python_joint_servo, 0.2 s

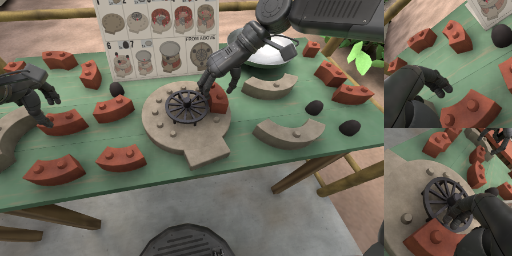R joints -53 135 55 91 145 -59 -72, 508 -177 888, 2 0 -100, -9 100 0, 54, tips 15 12 125, 23 82 126, 6 80 126, -10 42 56, -22 41 51. L joints 106 66 -91 119 62 -74 63, 514 275 883, 0 0 -100, -100 -8 0, 64, tips 15 -7 124, 24 -86 126, 7 -87 125, -10 -41 66, -22 -39 59. Torso joints 178. Base. Head -11 46. Camera 156 -16 1247, 55 -14 -82, -20 -98 3
right.servo_j([-0.919, 2.354, 0.961, 1.582, 2.536, -1.026, -1.265])
right.gripper.move(0.054)
right.move_thumb(0.015, 0.012, 0.125)
right.move_index(0.023, 0.082, 0.126)
right.move_middle(0.006, 0.080, 0.126)
right.move_ring(-0.010, 0.042, 0.056)
right.move_little(-0.022, 0.041, 0.051)
left.servo_j([1.849, 1.143, -1.596, 2.081, 1.081, -1.287, 1.092])
left.gripper.move(0.064)
left.move_thumb(0.015, -0.007, 0.124)
left.move_index(0.024, -0.086, 0.126)
left.move_middle(0.007, -0.087, 0.125)
left.move_ring(-0.010, -0.041, 0.066)
left.move_little(-0.022, -0.039, 0.059)
torso.move(0.178)
base.move(0.000, 0.000, 0.000)
head.move(-0.200, 0.801)

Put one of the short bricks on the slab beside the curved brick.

right.servo_j([-0.805, 2.290, 0.948, 1.628, 2.532, -1.072, -1.171])
right.gripper.move(0.067)
right.move_thumb(0.015, 0.004, 0.125)
right.move_index(0.023, 0.091, 0.126)
right.move_middle(0.006, 0.089, 0.126)
right.move_ring(-0.010, 0.041, 0.061)
right.move_little(-0.021, 0.040, 0.055)
left.servo_j([1.850, 1.144, -1.595, 2.083, 1.081, -1.288, 1.093])
left.move_thumb(0.015, -0.008, 0.124)
left.move_little(-0.021, -0.039, 0.059)
head.move(-0.202, 0.800)
